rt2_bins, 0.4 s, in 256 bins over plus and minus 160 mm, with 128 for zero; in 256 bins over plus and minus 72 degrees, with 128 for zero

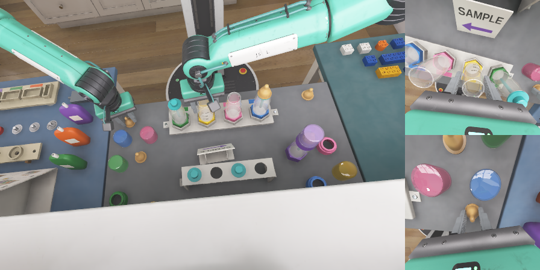R 423 -312 17, 0 0 -100, 26 -97 -1, 29. L 451 -38 90, 2 -1 -100, 8 -100 1, 53. Base. Camera 792 -22 672, -39 -5 -92, 9 99 -9

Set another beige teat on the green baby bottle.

0 129 128 133 128 128 128 190 128 128 133 128 128 128 109 128 128 128
